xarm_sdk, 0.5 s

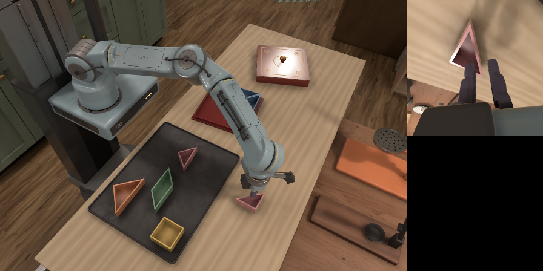R 737 -82 62, 0 0 -100, -68 73 0, 17. Base. Camera 818 -542 881, -30 55 -78, 87 50 1
arm.set_servo_cartesian([736.7, -82.0, 62.2, -180.0, -0.2, -137.3])
arm.set_gripper_position(201)
base.move(0.0, 0.0, 0.0)

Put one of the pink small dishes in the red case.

arm.set_servo_cartesian([737.7, -84.5, 58.8, -179.9, 0.0, -137.2])
